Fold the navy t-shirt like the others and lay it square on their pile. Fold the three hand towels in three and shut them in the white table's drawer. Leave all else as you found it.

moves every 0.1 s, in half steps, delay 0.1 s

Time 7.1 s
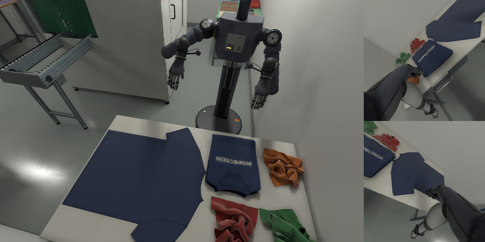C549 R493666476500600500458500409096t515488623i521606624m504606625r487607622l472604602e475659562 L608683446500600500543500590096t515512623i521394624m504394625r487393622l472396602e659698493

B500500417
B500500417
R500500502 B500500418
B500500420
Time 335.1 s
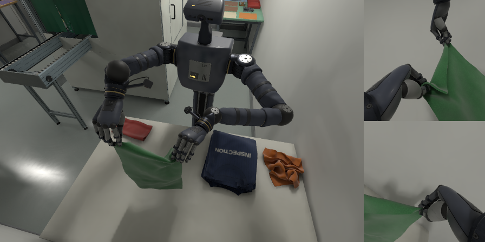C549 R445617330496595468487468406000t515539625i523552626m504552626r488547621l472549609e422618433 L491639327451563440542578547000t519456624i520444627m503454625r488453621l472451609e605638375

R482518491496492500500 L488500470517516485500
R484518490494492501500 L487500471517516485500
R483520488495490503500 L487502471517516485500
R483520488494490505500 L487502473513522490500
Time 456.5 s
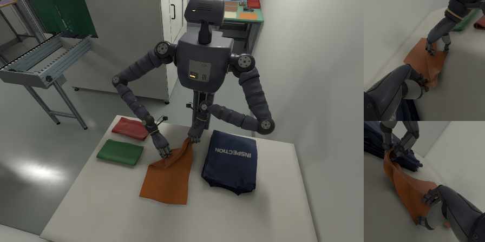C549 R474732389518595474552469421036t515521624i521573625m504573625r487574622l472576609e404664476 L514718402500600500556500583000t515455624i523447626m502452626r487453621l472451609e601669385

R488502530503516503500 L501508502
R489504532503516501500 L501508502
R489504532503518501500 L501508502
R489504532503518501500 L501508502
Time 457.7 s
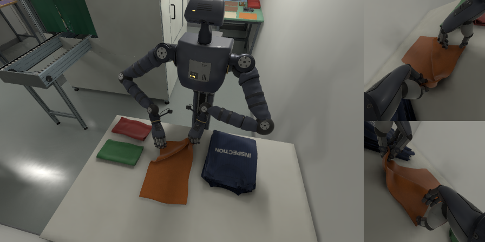C549 R468732404507597475526474407038t515519624i521573625m504573625r487574622l472576609e407672497 L515723403500600500556500583000t515455624i523447626m502452626r487453621l472451609e601671386

hold
hold
R497504510502504499500e498496505 L501502502
R495504519502508499500t500498500e499496513 L502504506
R494504524502510499500 L501504508
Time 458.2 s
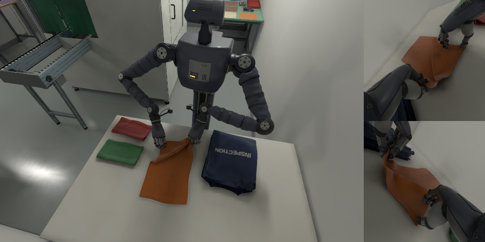C549 R468732405506597476524475406037t515521625i521573625m504573625r487574622l472576609e406672498 L515723403500600500556500583000t515455624i523447626m502452626r487453621l472451609e601671386

R495504526503510501500 L501504508
R495504527504510500500 L501504508
R495502527504510500500 L501506508
R495504527503508501500 L501506508
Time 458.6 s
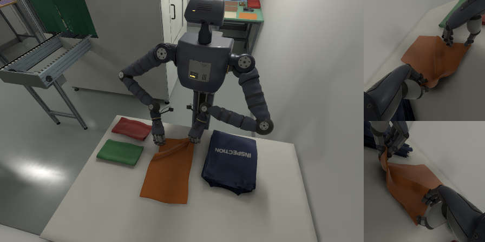C549 R467732411504597478518477404037t515521624i521573625m504573625r487574622l472576609e407671502 L515724405500600500556500583000t515455624i523447626m502452626r487453621l472451609e601672387

R496504529503508501500 L503504507
R497502531502510499500t500496500 L504504509
R496502529502510499500 L504506509
R499504520
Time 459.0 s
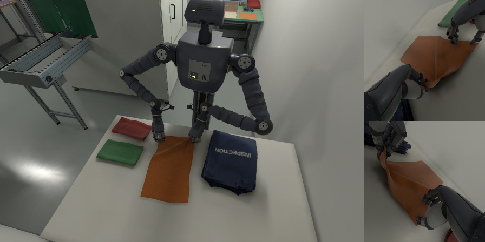C549 R466732417503598479511479403038t515520624i521573625m504573625r487574622l472576609e407670506 L516725407500600500556500583000t515455624i523447626m502452626r487453621l472451609e601673388

hold
hold
R500502500
R500500500
R502494499504500500500
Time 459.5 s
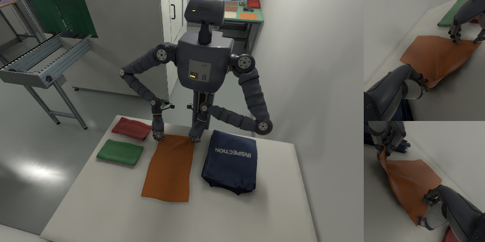C549 R466732419502598479510479403038t515520624i521573625m504573625r487574622l472576609e407670508 L516726407500600500556500583000t515455624i523447626m502452626r487453621l472451609e601674388

R504488499511500502500
R506492498516500502500t500499500
R508502499516500502500t500502500 L500500500
R509506501515500501500t500503500
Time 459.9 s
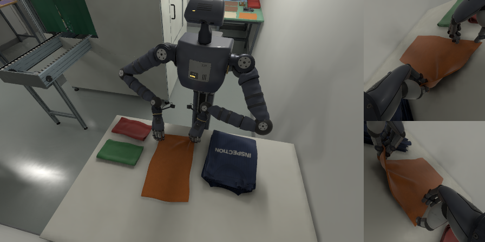C549 R466731419501599486510486401040t515517624i521573625m504573625r487574622l472576609e406670505 L516726407500600500556500583000t515455624i523447626m502452626r487453621l472451609e601674388

R509508501515500501500
R504512500511500500500
R503514501
hold
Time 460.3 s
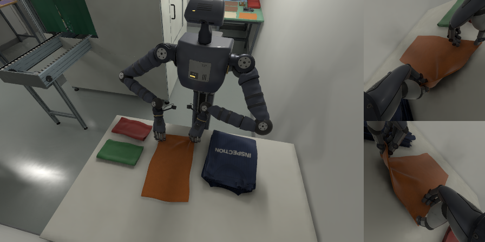C549 R468733419501600497510496401038t515520624i521573625m504573625r487574622l472576609e407672501 L516725407500600500556500583000t515455624i523447626m502452626r487453621l472451609e601674388

R501504502
hold
R500504500m501501500
Rt501504500i500497500m500496500r500495500l500496500
Ri500496500r500494500l500495500
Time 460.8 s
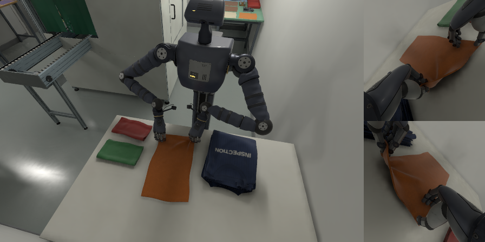C549 R468734419501600497510497401037t514521624i521573625m504573625r487574622l472576609e407672500 L516726407500600500556500583000t515455624i523447626m502452626r487453621l472451609e601674388

R499504498t501505500m500495500r500494500l500495500
Rt500504500i500496500m500495500r500494500l500495500
Rt500504500i500496500m500495500r500494500l500495500
Rt500504500i500496500m500495500r500494500l500495500
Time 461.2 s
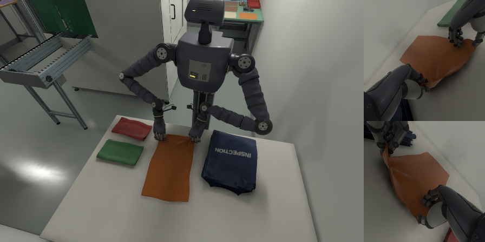C549 R468734419501600497510497401028t515524624i521568625m504567625r487565622l472569609e407672500 L516726407500600500556500583000t515455624i523447626m502452626r487453621l472451609e601674388

Rt500505500i500496500m500495500r500494500l500495500
Rt500505500i500496500m500495500r500494500l500495500
Rt500505500i500496500m500495500r500494500l500495500
Rt500505500i500496500m500495500r500494500l500495500
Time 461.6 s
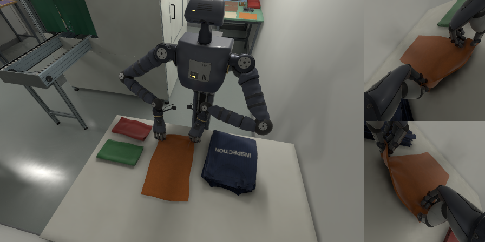C549 R468733419501600497510497401018t515529625i520563625m504561625r487558622l472562609e407672500 L516725407500600500556500583000t515455624i523447626m502452626r487453621l472451609e601674388

Rt500505500i501496500m500495500r500494499l500495500
Rt500506500i501496500m500494500r500494499l500495500
Rt500506499i500496500m500494499r500494500l500495500
Rt500506499i500496500m500494499l501495500
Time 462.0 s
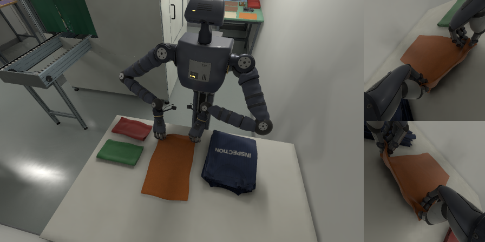C549 R468733419501600497510497401008t515534625i521558625m504556626r487550621l472556609e407672500 L516725407500600500556500583000t515455624i523447626m502452626r487453621l472451609e601674388

Rt500506500i500495500m500494500l501494500
Rt500501500i500495500
Ri500494499m501499499
Ri500492499
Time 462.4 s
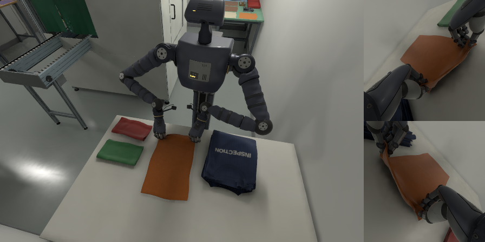C549 R468733419501600496510496401005t515534626i521555626m503553627r487547622l473549609e407672500 L516725407500600500556500583000t515455624i523447626m502452626r487453621l472451609e601674388

Ri500493498
Rt500510497i499495498m500497499
Rt502523492i498490495m500493497
Rt503534485i498484492m500490495
Rt504537483i498481491m501489495
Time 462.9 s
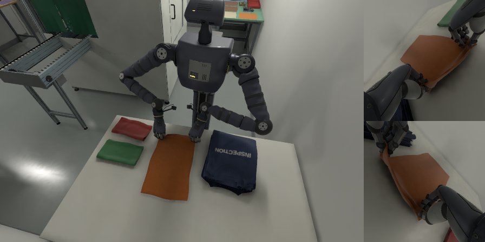C549 R468733419501600497510497401004t515534625i521552626m504553626r487547622l473549609e407672500 L516726407500600500556500583000t515455624i523447626m502452626r487453621l472451609e601674388

hold
Rt506535483
hold
R499504498t505535483
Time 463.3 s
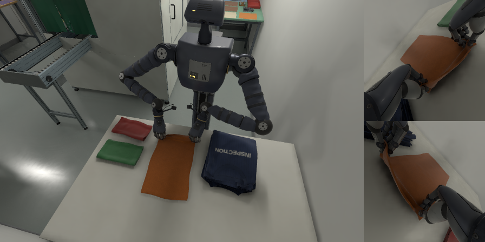C549 R468733419501600497510496401002t515536625i520553626m505554626r487547622l473549609e407672500 L516725407500600500556500583000t515455624i523447626m502452626r487453621l472451609e601674388

hold
Ri499480491
hold
R499504498
hold
R499506498m500488494
hold
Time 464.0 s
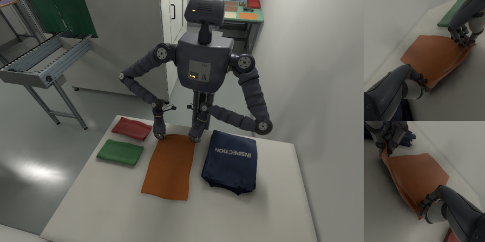C549 R468733419501600497510497401002t515536625i522552626m505554626r487547622l473549609e407673500 L516725407500600500556500583000t515455624i523447626m502452626r487453621l472451609e601674388

R499504498
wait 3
R497496499
R496486500503500501500
R496478500
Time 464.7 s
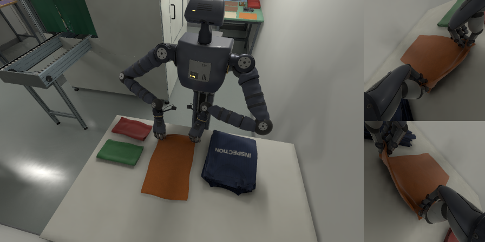C549 R468733418501600497510497401002t515536625i522552626m504554626r487547622l473549609e407673500 L516725407500600500556500583000t515455624i523447626m502452626r487453621l472451609e601674388

R497474499504500500500
R498476501
R498478501503500501500
R497486499
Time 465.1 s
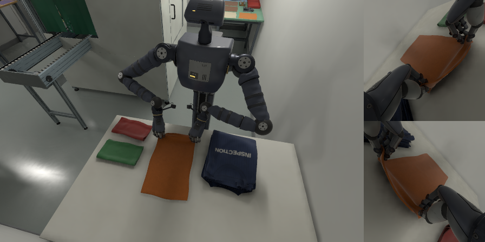C549 R467728418500600499510499400002t515536625i522552626m504554626r487547622l473549609e406671498 L516725407500600500556500583000t515455624i523447626m502452626r487453621l472451609e601674388

R499494498
hold
hold
hold
R495486491506500498500 L495486487504500499500
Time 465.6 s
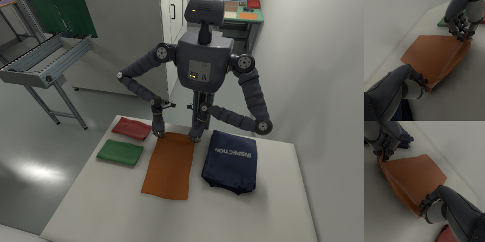C549 R467726418500600500510500400002t515536625i522552626m504554626r487547622l473549609e405670498 L516725407500600500556500583000t515455624i523447626m502452626r487453621l472451609e601674388

R490472480509500496500e489482470 L493474475510500498500e501470480
R487466473512500498500 L492470467512500498500
R487470473512500498500 L491472465512500498500
R490474469510500498500 L491474465510500498500
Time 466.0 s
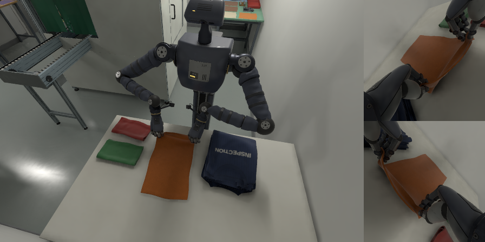C549 R465722415501600505510505401002t515536625i522552626m504554626r487547622l473549609e404667493 L514721403501600505556495583000t515455624i523447626m502452626r487453621l472451609e601669385

R492476467510500498500 L491478465507500497500
R491478465509500496500 L493480464507500497500
R490480463507500497500 L492480462510500498500
R489482461508500499500 L491482460508500499500
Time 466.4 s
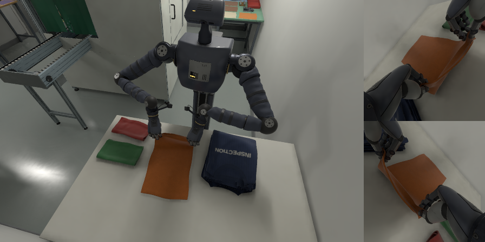C549 R464717409503599513510512401002t515536625i522552626m504554626r487547622l473549609e404666486 L513716396503599512556488582000t515455624i523447626m502452626r487453621l472451609e602664382

R489484459508500499500 L489484461507500497500
R489490459507500497500 L491490460507500497500e498478490
R489494459507500497500 L491494459508500499500e498476490
R488500457510500498500 L492502456510500498500e497484493
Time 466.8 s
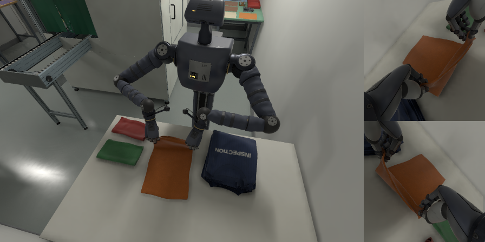C549 R461714400505598519510518402002t515536625i522552626m504554626r487547622l473549609e405666478 L510713388505598518556482581000t515455624i523447627m502452626r487453621l472451609e602660380

R487508456514500497500 L490508452514500497500
R489518455516500496500 L488516451516500496500
R488522453514500497500 L487522449516500496500
R488526457514500497500 L488526453516500496500
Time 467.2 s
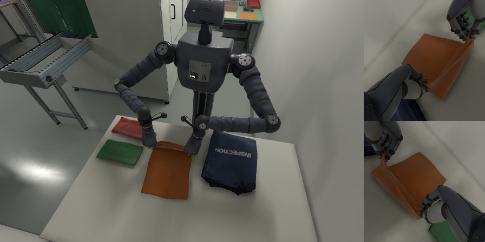C549 R459715391507596528511527404002t515536625i522552626m504553626r487547622l473549609e408667468 L508715378507596528555473579000t515455624i523447627m502452626r487453621l472451609e600657379

R488526462514500497500 L490526457514500497500
R490526468512500498500 L492526462509500496500
R492524469508500499500t504536482 L493526466507500497500
R494526472506500500500 L494526468506500498500
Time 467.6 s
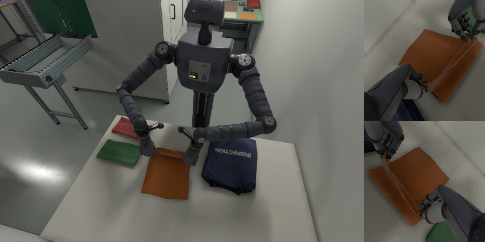C549 R457720383510592537512536408002t515535625i522551626m504553626r487547622l473549609e413668460 L506720369509592537554464576000t515455624i523446627m502452626r487453621l472451609e596658378

R493528475504500500500 L496528472504500499500
R492528479504500499500 L495528476504500499500
R494526483504500499500 L496528478506500498500
R496518491 L499518487
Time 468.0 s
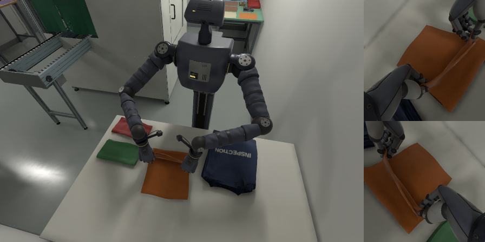C549 R455726378511590541513540409002t515535625i522551626m504553625r487547622l473549609e417670454 L505726363510591541554460574000t515455624i523446627m502452626r487453621l472451609e591660378

L501508497
hold
hold
Rt504535483m500489495 Lt505470483i496522490l500499500
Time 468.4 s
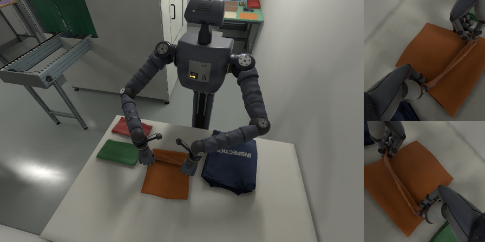C549 R455729376511590542513541410002t515535625i522551626m504553625r487547622l473549609e419670453 L504728362511590543554459573000t515455624i523446627m502452626r487453621l472451609e590661379

Rt502525489i498491495m500496497r500507501l498506501 Lt503482490i497512494m502501497r500493501l499494501
Rt501502497i499512501m500511500r499516501l497518501 Lt501506499i498494499m500485501r499486501l498485501
Rt500486499i500519500m500517500r500524500l499524500 Lt500525501i499483499m500480500r499478501l499476500
Rt500481501i500516500m500514500r500517500l501519499 Lt500529502i499481498m499478500r501484500l500482500
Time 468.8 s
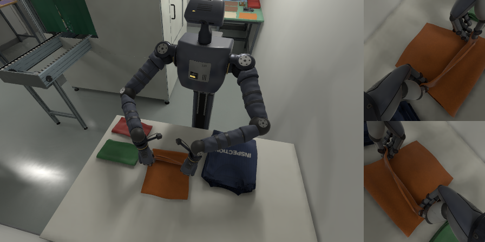C549 R455729376511590542512541410004t515537624i521556626m504556625r487554623l471556610e419670453 L504728362511590543554459574000t515454622i522443626m503449625r487446622l471445610e590661379

Rt499482501i500514499m500513500r501508499 Lt500523501i499484498m502481499l501491499
Rt500493500i500506499m500507500r501505499l501505499 Lt500508500i499489499m503486499r501493499l502494499
Rt500499500i500503500m500503500 Lt500501500m503491499
Lt500499500m502495500
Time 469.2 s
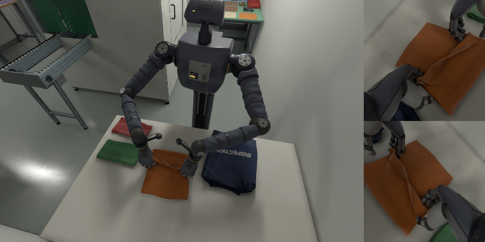C549 R455729377511590542512541410040t515519624i521574625m504574625r487571622l472575609e419670453 L505728362511590543554459574045t515482624i521422624m504424624r488429622l472426610e590661379

Li499502500m501498500
Rr500501500 Lt500499500i499504500m501500501
Li498505500m500501501
Li498506500m500502501
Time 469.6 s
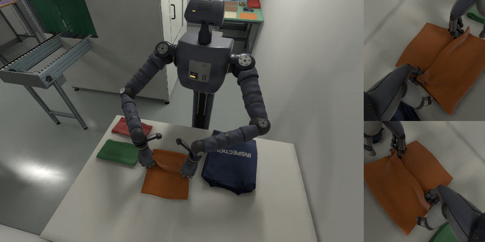C549 R455729377511590542512541410040t515519624i521575626m504574625r488574622l472577609e419670453 L504728362511590543554459574046t515481624i521419625m505421624r488425621l473423609e590661379

Li499506500
Li499506500m500501501
Li499505500
Li499505500
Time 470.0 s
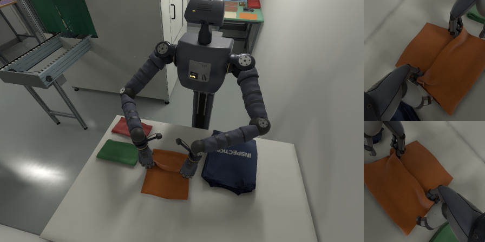C549 R455729377511590542512541410040t515519624i521575626m504574625r488575622l472577609e419670453 L504728362511590543554459574041t515481624i521424625m504426625r488425621l473423609e590661379

hold
Li499504500m501498501
Li499504500
L500500500
Lm500497501
R498500494494500502500 L499500496493500503500
R495500482482500505500 L494502490482500505500m500496501
R494502474474500506500 L492502486475500507500i500504499
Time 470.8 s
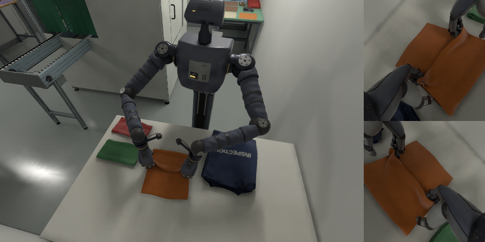C549 R455729376510591541512540409040t515519624i521575626m504574625r488575622l472577609e419670453 L504728361510591541554460574040t515481624i521426626m504427626r488425621l473423609e590661379

R494504472471500507500 L492502484471500507500e511498502
R494504474469500508500 L495502482469500508500m501498500
R496502478469500508500 L495502482469500508500i500498500m500501499
R497502482471500507500 L497504482471500507500i500497500m500502499
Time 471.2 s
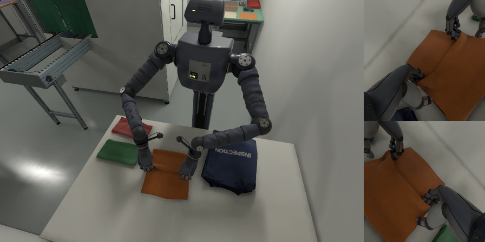C549 R453729370505598521511521403040t515519624i521575626m504574625r488575622l472577609e417672457 L502729357506598521556479580040t515481624i521429625m504423626r488425621l473423609e592661379

R497502480471500507500e493508520 L497502480471500507500
R496502478475502507500 L495502476475500507500i500498500
R494500472484502504500 L493500471485498506500m500501500
R494500468492502501500 L493500466493498503500
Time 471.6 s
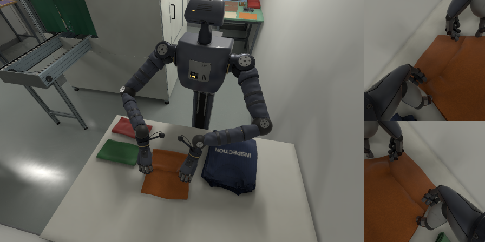C549 R452730364500600501510501400040t515519624i521575626m504574625r488575622l472577609e416674461 L501730352500600501556499583040t515481624i521426625m504425625r488425621l473423609e594664381

R490500463494504502500 L492500462494496500500
R492498462494504502500 L492498462494496500500
R492496462492504501500 L493498464493498503500e488494496
R493496464 L493496466494498502500
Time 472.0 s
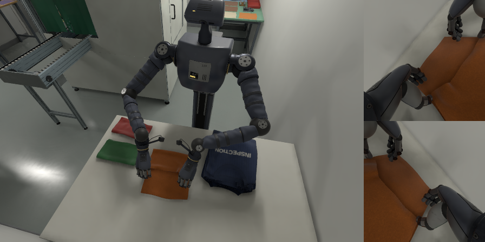C549 R450730357499600496508496400040t515519624i521575626m504574625r488575622l472577609e419674457 L500729344499600496554504584040t515481624i521426625m504426625r488425621l473423609e592665380

R493496464500504500500 L494496468500496500500
R495496464502504499500 L494494468502494499500
R494494462504506499500 L496494467504494500500
R495492464504506499500 L497494469504496500500
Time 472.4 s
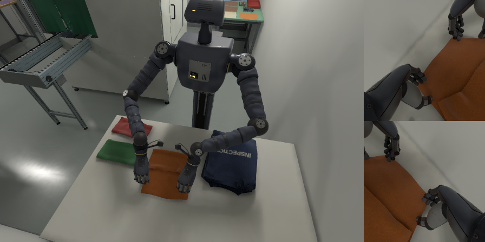C549 R449729349499600495505495400040t515519624i521575626m504574625r488575622l472577609e423674451 L498729337499600495552505585040t515481624i521426625m504426625r488425621l473423609e589663379

R497490465502504499500 L496492472503496501500
R497492465502504499500 L498490473502496499500
R499490464502504499500 L498488473504494499500
R500492472502504499500 L498490479
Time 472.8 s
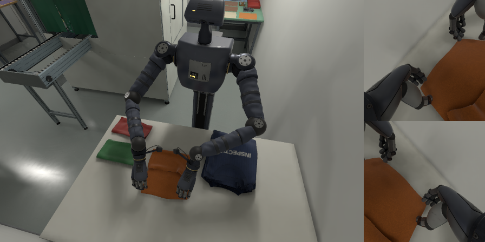C549 R448727341500600497501497400040t515519624i521575626m504574625r488575622l472577609e428671444 L498727331499600497549503587040t515481624i521426625m504426625r488425621l473423609e585662379

R499494485
hold
hold
R501500502
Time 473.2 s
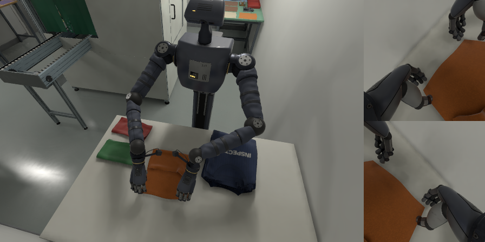C549 R448726337500600498500498400040t515519624i521575626m504574625r488575622l472577609e430670440 L497726328499600499548502588040t515481624i521426625m504426625r488425621l473423609e584661378

L491502510498500501500t500498500m500501500r500502500l500503500
L474502527496500501500t500491499i500503500m500503499
L460500541495500504500t500498500i501500500m500501500l500502500e482508503
L459498544495500504500t500492499i500505500m500503500e480508503
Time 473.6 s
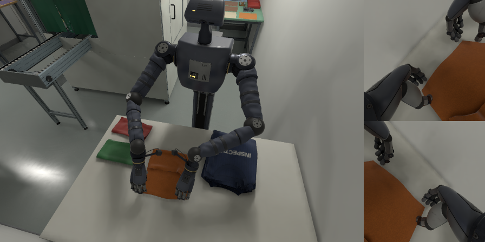C549 R448726337500600498500498400040t515519624i521575626m504574625r488575622l472577609e430670440 L495726330499600497548503588037t515478624i521426625m504427625r488427621l473425609e583662379

L463500542494500502500t500503500i500501500m500501500e481510505
L468500540494500502500
L475502540494500502500
L481500535493500505500
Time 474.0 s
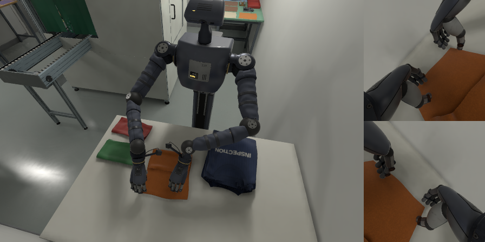C549 R448726337500600498500498400040t515519624i521575626m504574625r488575622l472577609e430670440 L487726339496600493547508588033t515476624i521429625m504429625r488427621l473426609e579664380

L487500533493500505500
L495502532494500502500
L501506530496500501500
L505512530
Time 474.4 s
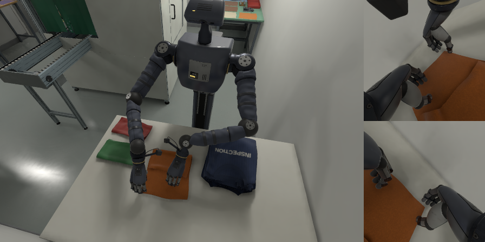C549 R448726337500600498500498400040t515519624i521575626m504574625r488575622l472577609e430670440 L484726346494599489547513587035t515478624i521428625m504429625r488427621l473426609e578667381

L506518528
L506520521
L509516514e507504502
L518510502e515498499
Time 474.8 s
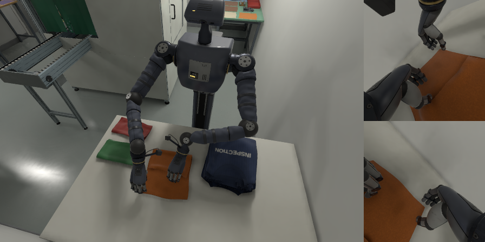C549 R448726337500600498500498400040t515519624i521575626m504574625r488575622l472577609e430670440 L485729352493599488547514587035t515478624i521428625m504429625r488427621l473426609e580670383

L526504490e523494498
L533504485
L535502486
L535500486
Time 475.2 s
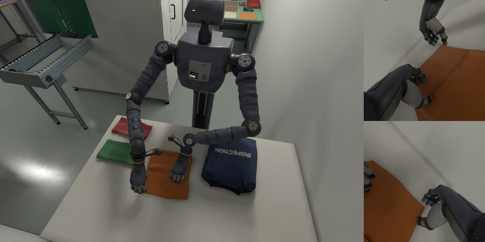C549 R448726337500600498500498400040t515519624i521575626m504574625r488575622l472577609e430670440 L490731351493599488547514587035t515478624i521428625m504429625r488427621l473426609e584669382

L534500489
L532500490
L530500489
L528498489
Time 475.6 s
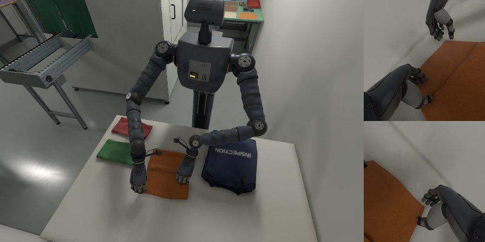C549 R448726337500600498500498400040t515519624i521575626m504574625r488575622l472577609e430670441 L497731348493599488547514587035t515478624i521428625m504429625r488427621l473426609e591668383

L521494488502500499500
L514488480504500499500
L507482474506500498500e499476485
L503480469507500495500
